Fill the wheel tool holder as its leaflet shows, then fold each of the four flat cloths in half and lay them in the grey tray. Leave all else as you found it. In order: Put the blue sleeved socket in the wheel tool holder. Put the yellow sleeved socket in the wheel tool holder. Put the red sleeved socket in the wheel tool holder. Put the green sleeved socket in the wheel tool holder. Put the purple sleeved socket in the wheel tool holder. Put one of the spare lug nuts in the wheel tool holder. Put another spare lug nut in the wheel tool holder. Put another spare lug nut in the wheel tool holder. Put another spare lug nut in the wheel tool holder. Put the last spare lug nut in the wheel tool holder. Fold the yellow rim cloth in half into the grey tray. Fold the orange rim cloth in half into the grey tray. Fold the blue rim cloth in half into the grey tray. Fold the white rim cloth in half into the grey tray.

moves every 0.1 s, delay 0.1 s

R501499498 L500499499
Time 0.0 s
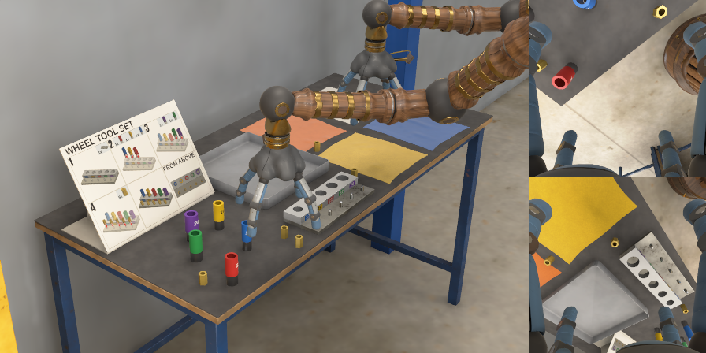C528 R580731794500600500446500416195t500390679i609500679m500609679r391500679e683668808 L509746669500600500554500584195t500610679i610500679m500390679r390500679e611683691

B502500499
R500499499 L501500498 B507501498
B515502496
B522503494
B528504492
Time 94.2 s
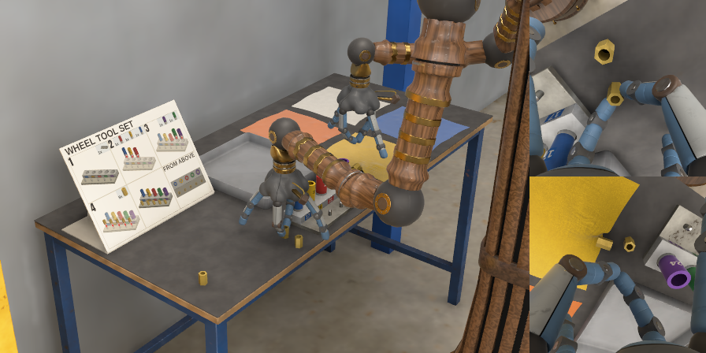C528 R572761798499600500417500445000t500490675i632500669m500507674r372500672e676693810 L515784709500600500468500405014t500517678i616500677m500483678r381500676e576715625

R512499466499499499500t500503501m500499502
R504499465499498499500t500505500m500496500
R500500476t500506500m500495500
hold
R500499499t500505497i504500496m500492496r501500501
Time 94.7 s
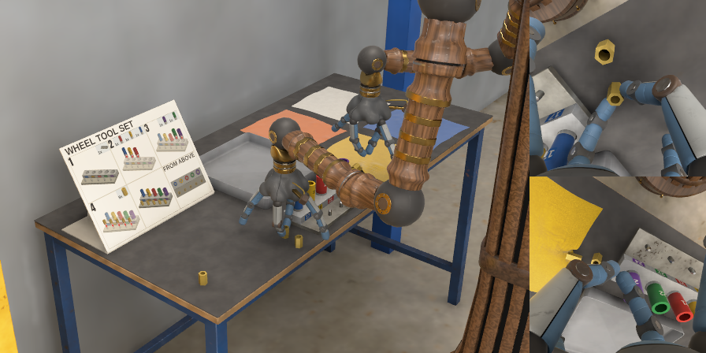C528 R577761781500600500419500442000t500491679i640500662m500510679r354500658e678696806 L515784709500600500468500405014t500517678i616500677m500483678r381500676e576715625

Rt500511493i500500499m500484490r505500504
Rt500504498i494500505m500493497r510500508
Ri497500502 Lt500504499i498500501m500497500
Rt500503498m500495497r508500506 Li492500503r504500502
Ri503500498m500495497r506500504 Lt500505500m500497500r508500504
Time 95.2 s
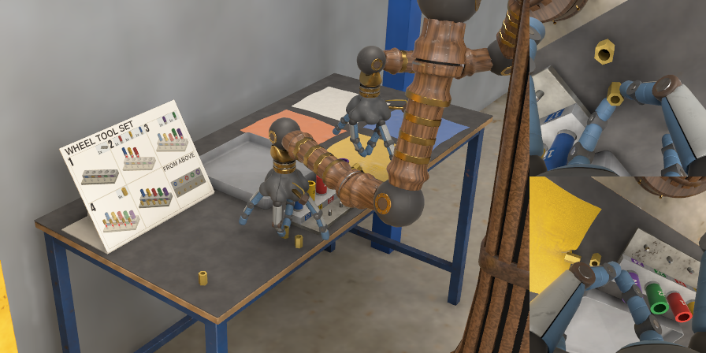C528 R577761781500600500419500442000t500492679i634500667m500508679r362500664e677696806 L515784709500600500468500405016t500518677i616500677m500483678r381500676e576715625

Ri505500496 Lt500505500i492500503m500497500r508500504
Lt500506501i492500503m500497500r508500503
Lt500506501i492500503m500497500r508500503
Rt500503498m500496497 Li492500503m500496501r508500503
Ri505500496 Li492500502m500495501r508500503
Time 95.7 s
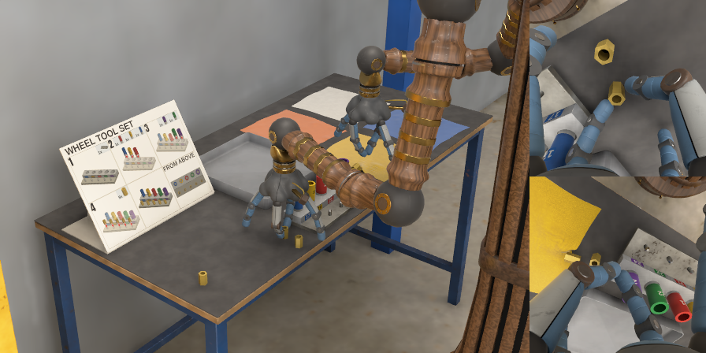C528 R576761781500600500419500442000t500492679i633500668m500508679r368500669e677696806 L515784709500600500468500405029t500527678i604500681m500478677r392500681e576715625

Lt500501501i492500502r508500503
Li492500502r508500502
Li492500502r508500502
Li492500502r509500502
Rm500496498 Li491500501r509500502
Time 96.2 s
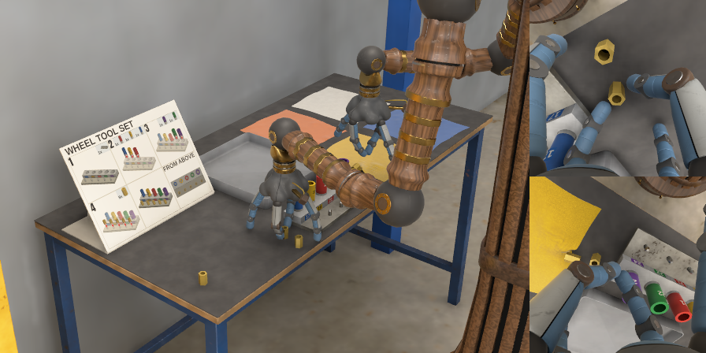C528 R576761781500600500419500442000t500492679i633500668m500508679r368500669e677696806 L515784709500600500468500405036t500529679i593500684m500474678r403500685e576715625

Li491500501r509500502
Rt500502499 Li491500501r509500501
Li491500501r509500501
Li491500501r509500501
Rt500502498 Li491500500r509500501
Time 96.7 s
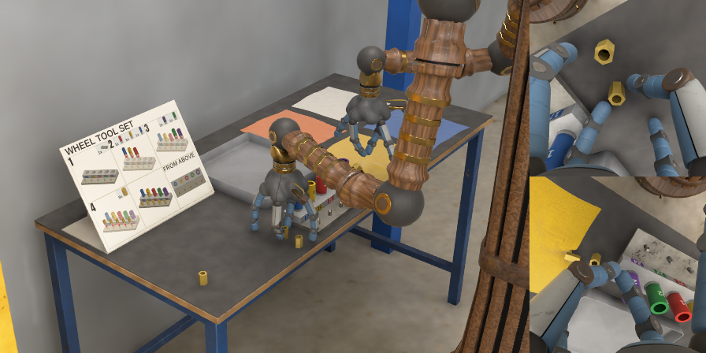C528 R576761781500600500419500442000t500492679i633500668m500508679r369500669e677696806 L515784709500600500468500405036t500530679i579500686m500473678r418500688e576715625

Li491500500r509500501
Li491500500r509500500
Rm500497498 Li492500500r509500500
Li492500500r509500500
Li492500499r509500500
